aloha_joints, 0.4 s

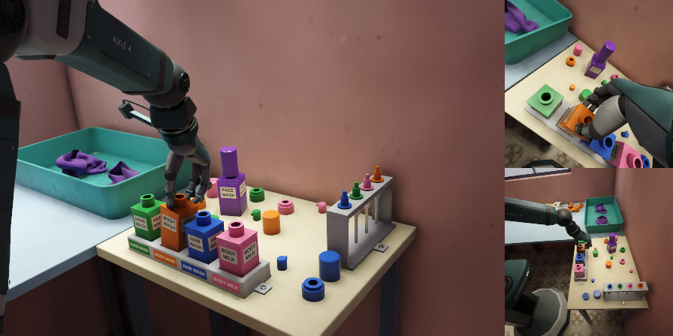R joints -23 15 102 43 25, 524 223 917, -31 14 -94, 95 3 -31, 33, tips 15 22 124, 24 69 125, 6 70 125. Torso joints 469. Base. Camera 7 -395 1269, 71 61 -35, 63 -78 -7
[-0.394, 0.255, 1.782, 0.747, 0.431, 0.34, 0.015, 0.022, 0.124, 0.024, 0.069, 0.125, 0.006, 0.070, 0.125, 0.469, 0.000, 0.000, 0.000]

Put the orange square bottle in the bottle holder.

[-0.396, 0.275, 1.803, 0.707, 0.432, 0.19, 0.017, 0.041, 0.120, 0.023, 0.060, 0.123, 0.005, 0.060, 0.122, 0.469, 0.000, 0.000, 0.000]
